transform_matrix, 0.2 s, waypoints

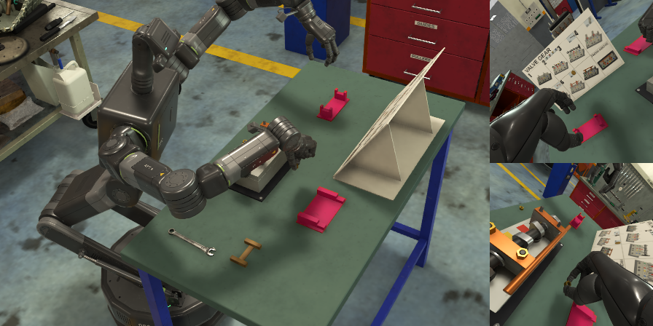R 553 -87 938, 0 -1 -100, 26 97 -1, 0, tips 15 36 124, 16 58 125, 7 44 67, -9 40 59, -21 40 53. L 568 284 1062, 0 0 -100, -93 37 0, 46, tips 14 -16 125, 24 -76 125, 6 -77 125, -10 -40 66, -21 -39 59. Camera 797 -1372 2119, -22 71 -67, 97 23 -7
right matrix: -0.965 0.261 -0.003 0.553 0.261 0.965 -0.006 -0.087 0.001 -0.006 -1.000 0.938; gripper: 0.000; thumb: 0.015 0.036 0.124; index: 0.016 0.058 0.125; middle: 0.007 0.044 0.067; ring: -0.009 0.040 0.059; little: -0.021 0.040 0.053
left matrix: -0.371 -0.928 -0.001 0.568 -0.928 0.371 0.000 0.284 0.000 0.001 -1.000 1.062; gripper: 0.046; thumb: 0.014 -0.016 0.125; index: 0.024 -0.076 0.125; middle: 0.006 -0.077 0.125; ring: -0.010 -0.040 0.066; little: -0.021 -0.039 0.059

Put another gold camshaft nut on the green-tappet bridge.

right matrix: -0.995 0.098 -0.006 0.537 0.098 0.995 0.001 -0.061 0.006 0.001 -1.000 0.970; thumb: 0.017 0.047 0.121; index: 0.018 0.048 0.122; middle: 0.007 0.044 0.064; ring: -0.010 0.041 0.057; little: -0.021 0.041 0.052
left matrix: -0.373 -0.928 0.000 0.568 -0.928 0.373 0.001 0.284 -0.001 0.000 -1.000 1.062; thumb: 0.015 -0.016 0.124
